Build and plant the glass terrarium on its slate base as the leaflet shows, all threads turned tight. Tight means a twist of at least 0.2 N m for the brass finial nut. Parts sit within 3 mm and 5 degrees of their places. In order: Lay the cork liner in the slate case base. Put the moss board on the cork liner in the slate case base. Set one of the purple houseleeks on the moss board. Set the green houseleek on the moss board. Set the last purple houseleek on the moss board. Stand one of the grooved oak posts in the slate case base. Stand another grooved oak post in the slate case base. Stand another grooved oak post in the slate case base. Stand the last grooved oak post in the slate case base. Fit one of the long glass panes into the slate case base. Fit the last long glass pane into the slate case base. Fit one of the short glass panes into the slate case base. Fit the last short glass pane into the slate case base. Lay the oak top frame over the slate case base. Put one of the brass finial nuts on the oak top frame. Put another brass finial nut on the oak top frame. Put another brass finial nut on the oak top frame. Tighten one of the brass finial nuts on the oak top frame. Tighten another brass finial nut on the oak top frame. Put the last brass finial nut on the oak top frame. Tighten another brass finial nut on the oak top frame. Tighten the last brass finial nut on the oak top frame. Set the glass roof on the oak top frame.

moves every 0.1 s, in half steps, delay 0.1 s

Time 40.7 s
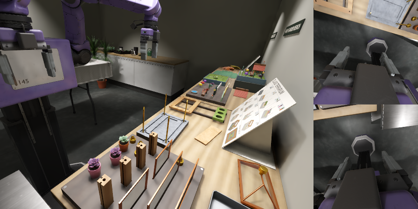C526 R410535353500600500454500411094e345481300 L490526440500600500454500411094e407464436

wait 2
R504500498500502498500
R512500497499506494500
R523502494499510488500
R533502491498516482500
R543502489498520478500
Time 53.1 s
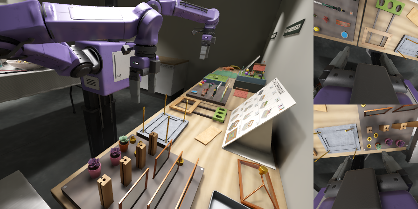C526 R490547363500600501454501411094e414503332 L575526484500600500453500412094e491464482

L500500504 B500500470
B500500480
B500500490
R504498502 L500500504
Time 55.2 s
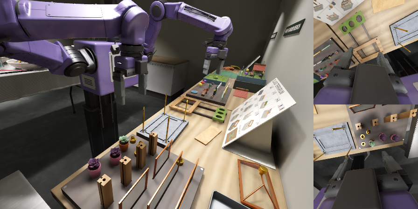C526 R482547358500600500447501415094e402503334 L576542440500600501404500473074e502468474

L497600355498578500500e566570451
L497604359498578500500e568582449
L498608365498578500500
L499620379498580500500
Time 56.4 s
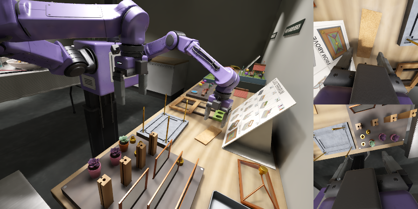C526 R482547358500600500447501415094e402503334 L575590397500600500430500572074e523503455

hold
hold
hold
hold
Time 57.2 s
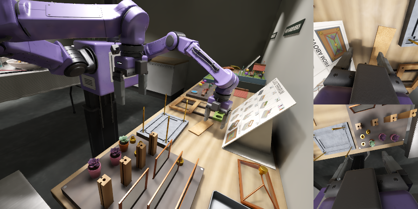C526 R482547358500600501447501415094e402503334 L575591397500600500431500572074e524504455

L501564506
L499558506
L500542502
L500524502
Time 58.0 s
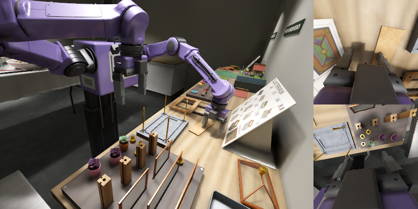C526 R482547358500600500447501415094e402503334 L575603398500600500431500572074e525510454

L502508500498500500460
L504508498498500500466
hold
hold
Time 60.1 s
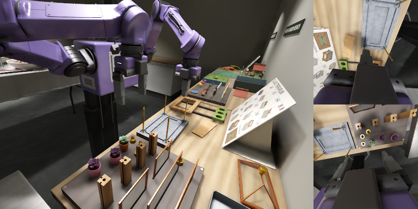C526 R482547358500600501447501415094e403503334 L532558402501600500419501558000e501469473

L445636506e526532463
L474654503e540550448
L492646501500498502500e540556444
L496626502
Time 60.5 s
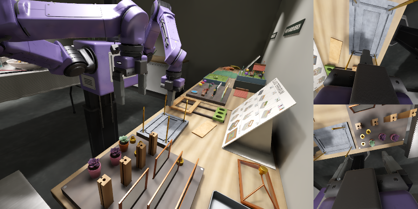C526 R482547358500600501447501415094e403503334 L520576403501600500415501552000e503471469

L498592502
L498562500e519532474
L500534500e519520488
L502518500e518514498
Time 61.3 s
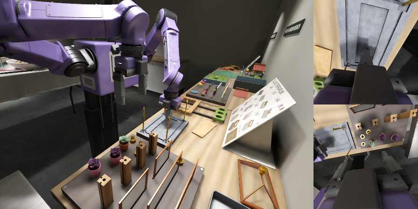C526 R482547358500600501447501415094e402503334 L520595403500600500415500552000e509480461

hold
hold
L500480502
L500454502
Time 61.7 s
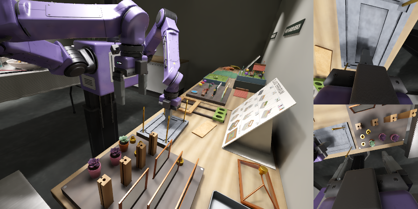C526 R482547358500600501447501415094e402503334 L519595403500600500415500552000e509480461

L500410500500502500500
L506374501500504500540
L530354503500508500540
L559356508500512500540
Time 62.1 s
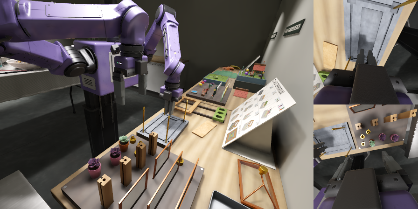C526 R482547358500600501447501415094e403503334 L520581403501600500415501553028e508475467

L601388513500514502534
L637424517502514502500
L661464521502514502500
L673490523502512500500
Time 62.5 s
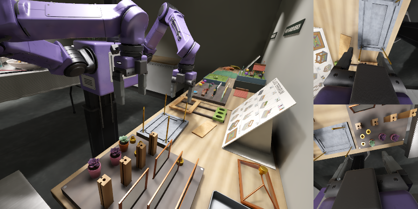C526 R482547358500600501447501415094e402503334 L535564405500600500419500559074e512472477

L672512525500512498500
L666530524500514498500
L645568522500514498500
L617604517500514498500
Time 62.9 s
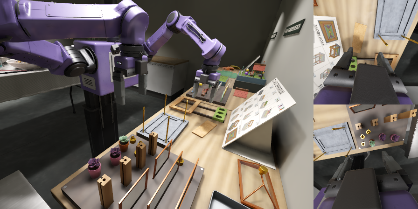C526 R482547358500600500447501415094e402503334 L562565408499600500424500565074e524480479

L575628510500512498500
L540628504
L514602501
L502572500
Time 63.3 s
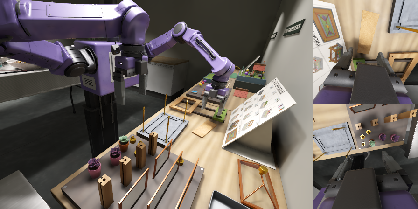C526 R483547358500600501447501415094e402503334 L574583410499600500428499569074e533493475

L498542500
L498522500
L500510500
hold
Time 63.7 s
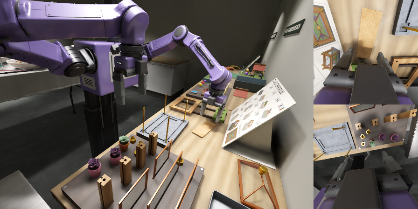C526 R482547358500600501447501415094e402503334 L574591410500600500428500569074e534497473

hold
hold
L500516500
L500532498
L500554498
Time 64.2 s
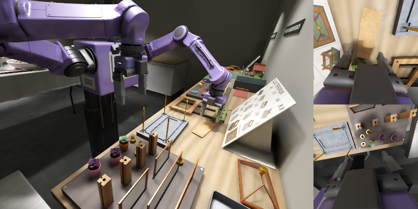C526 R482547358500600501447501415094e402503334 L574591410500600500428500569074e534497473

L500564498
L500558500
L500544500
L500526500
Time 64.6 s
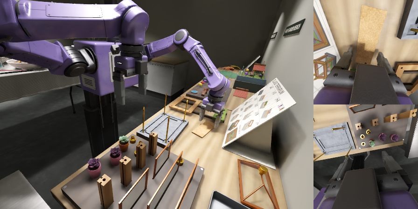C526 R482547358500600501447501415094e402503334 L574600410500600500428500569074e536502471

hold
hold
hold
L500502500500500500460
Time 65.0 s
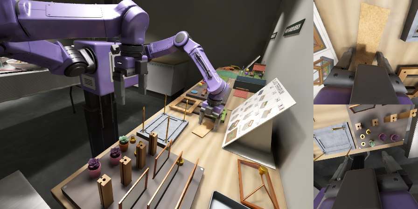C526 R482547358500600501447501415094e402503334 L574603410500600500428500569074e536504470

L500500500500500500460
L500500500500500500460
L500500500500500500490
L500500500500500500490
L500500500500500500490
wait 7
L500482502
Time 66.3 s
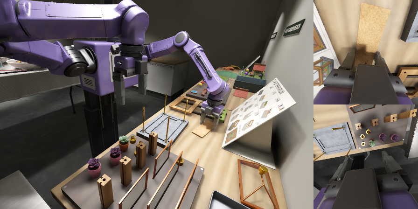C526 R482547358500600501447501415094e402503334 L574603410500600500428500569058e536504470

L498458502
L498418500
L496382500500498500500
L484358498500494502500e476428534
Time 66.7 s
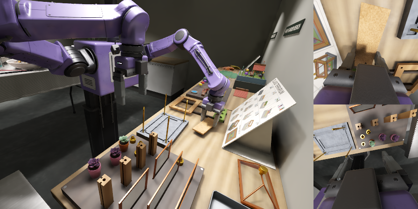C526 R483547358500600501447501415094e402503334 L574596410500600500428500569058e535501471

L466348496500492502500e466420535
L435358491500488502500e455416529
L405376488502488500500e441412524
L375402485502488500500e432416517
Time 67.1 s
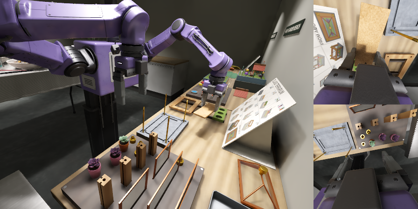C526 R483547358500600501447501415094e403503334 L568574409500600499425501566058e531489476

L357422483502488500500
L345440483502488502500
L343450483502488502500
L341470483500488502500
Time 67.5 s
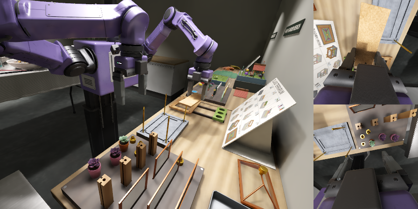C526 R482547358500600501447501415094e403503334 L547561406501600500421501561058e519476479

L345496483500486502500
L373546486500486502500
L407596490502486502500
L448636494
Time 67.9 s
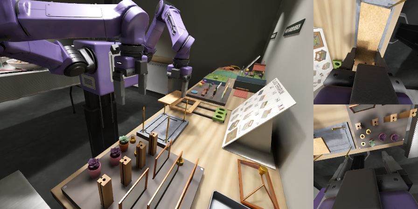C526 R482547358500600501447501415094e403503334 L524561404501600500416501555058e507469478

L478654498500494500500
L494646501
L498626502
L498592502
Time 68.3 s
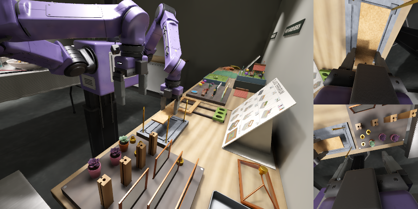C526 R483547358500600501447501415094e403503334 L519584403500600501414500552058e507474468

L498562500
L500536500
L500520500
hold
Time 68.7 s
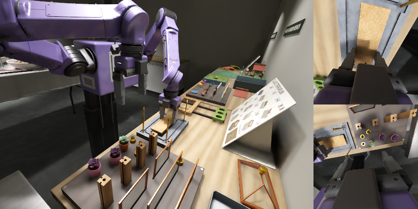C526 R482547358500600501447501415094e403503334 L519594403500600500415500552058e508480462

hold
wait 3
L500506500502498502500
L500512500
L502518500
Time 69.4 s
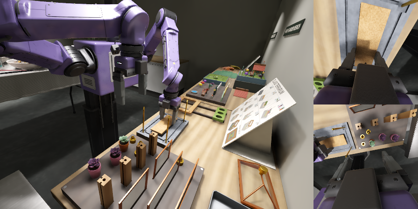C526 R482547358500600501447501415094e403503334 L519595403500600500414500552058e509480461

L502518500
L502516500
L500512500
hold
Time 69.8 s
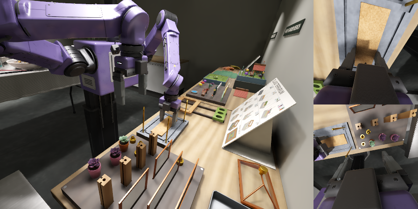C526 R482547358500600501447501415094e403503334 L519598403500600501414499551058e509482460

hold
hold
L498502500500500500510
L498502500500500500509
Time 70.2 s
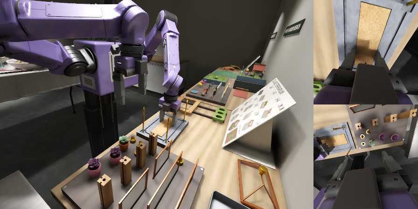C526 R482547358500600500447501415094e403503334 L519599403500600500414500551058e509482459

L500502500
hold
L500492500
L500474500
L500438500
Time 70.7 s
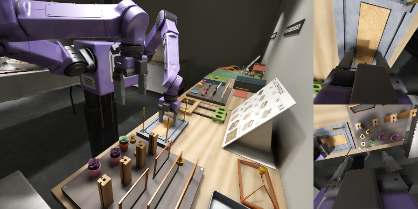C526 R482547358500600501447501415094e403503334 L519599403500600500414500551067e509482459

L500398500
L506364505
L513346509
L540354520502500500507
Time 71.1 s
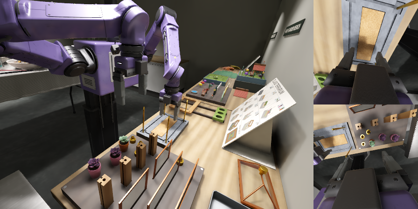C526 R482547358500600501447501415094e403503334 L519586403500600500414500551067e508476466

L575378536
L609418554
L634462565500500502500
L645496572
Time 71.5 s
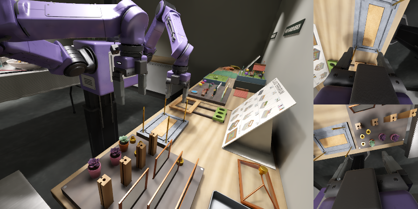C526 R482547358500600501447501415094e402503334 L528565407500600501414500551074e509469478

L649516574
L651522575
L649524574500500498500
L649526576
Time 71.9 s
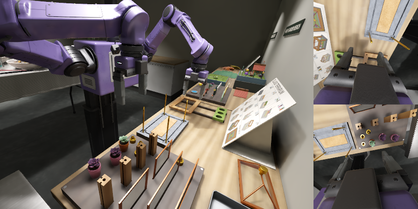C526 R482547358500600501447501415094e402503334 L551565419499600500414499551074e519473486

L651526577
L651526577
L651526575
L649528572
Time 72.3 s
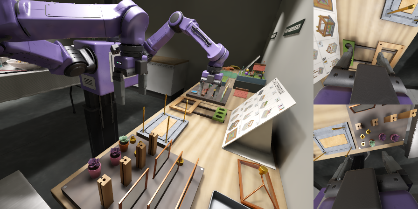C526 R482547358500600501447501415094e402503334 L575569430499600500414499551074e529480491

L647534572
L628550562
L595570548
L559576528
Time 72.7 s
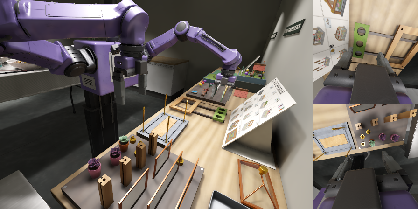C526 R482547358500600501447501415094e402503334 L598574442499600500414499551074e538491493

L531564513
L512542503
L502522500
L500512500
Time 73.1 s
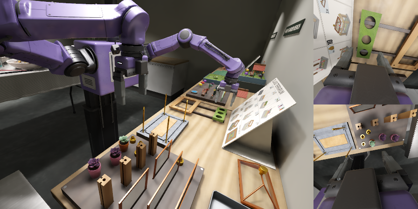C526 R483547358500600501447501415094e402503334 L606585445499600500414499551074e543500492

hold
hold
L500500498
hold
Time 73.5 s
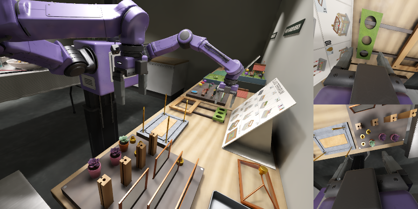C526 R482547358500600501447501415094e403503334 L606586445500600500414500551074e543500492

hold
hold
R498484498500488500500 L500516500
R495474491500470500460 L500534500
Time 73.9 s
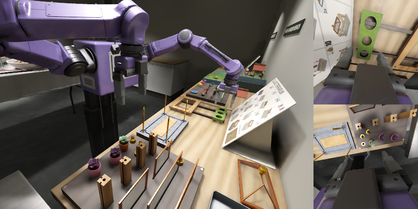C526 R482547358500600501447501415094e403503334 L606586445500600500414500551074e543500491

R484488466500440500460 L500558500
R470520438500412500476 L500570500
R457560413500392500500 L498564500
R452592404500382500500 L498548498
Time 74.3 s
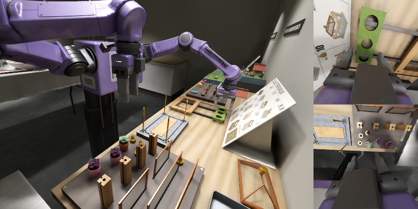C526 R480546353500600501477501403052e400505333 L606595445500600500414500551074e544504490

R455618413498380500500 L498526498
R461632429498380500500 L500514500500500500460
R475628453498392500500 L500506502500502500460
R485616472498410500500 L502504502500502500460
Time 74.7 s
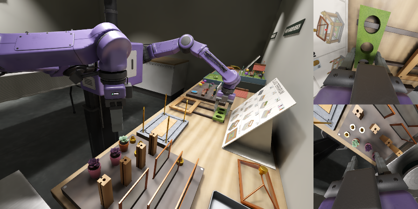C526 R473564339500600501540501408052e391518332 L605600445500600500414500551058e545507489

R493586487498440500500 L500504502500500500490
R496558496498464500500 L500500502500500500490
R500532500 L500484502500500500490
R500518502 L500460500
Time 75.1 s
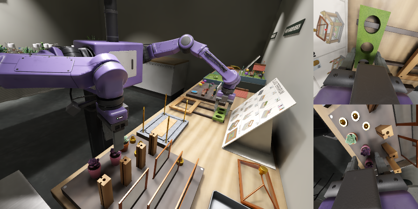C526 R471578337500600500568500427052e388524333 L605600445500600500414500552058e545507489

L492416495
L477380487e475432524
L448364474
L420370461
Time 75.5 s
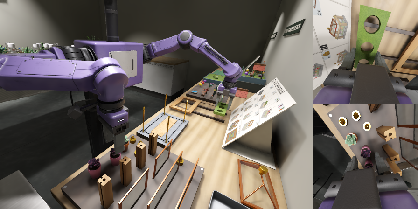C526 R472580337500600500570500428052e388524333 L604587444500600500414500552058e543501491

L391394448
L370420436
L357442430
L351454428
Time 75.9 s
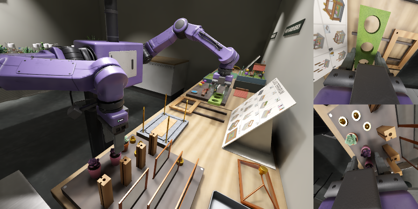C526 R471580337500600500569500428052e388524333 L588571436500600500414500552058e535486493

L347458427
L347460425
L345460425
L347462425
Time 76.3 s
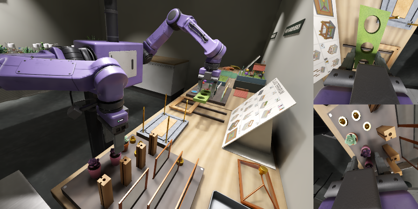C526 R471580337500600500569500428052e388524333 L564564425500600500414500552058e525476490

L347462425
L347464427
L345474427
L349492427
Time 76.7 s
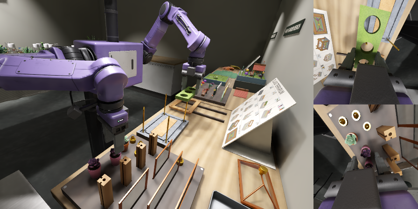C526 R471580337500600500569500428052e388524333 L540558413500600500414500552058e513469485

L372540438
L403590451
L441634472
L471656485
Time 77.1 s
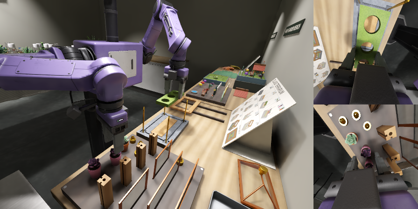C526 R471580337500600500569500428052e388524333 L521564404500600501414500552058e504468476

L488654497
L496638500
L498604502
L498570500
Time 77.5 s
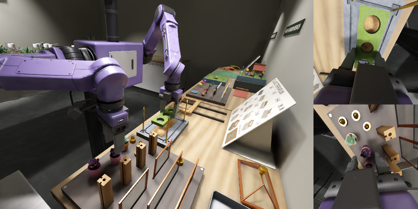C526 R472580337500600500569500428052e388524333 L519587402500600501414499552058e506476465

R500500500 L500540500
L500520500
L500510502
hold
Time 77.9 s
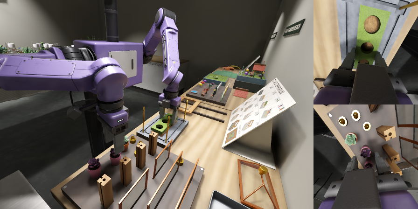C526 R471580337500600500569500428052e388524333 L519594402500600500414500552058e508480461

hold
L500500500
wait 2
L500504498
L500510498
L500512498e510510497
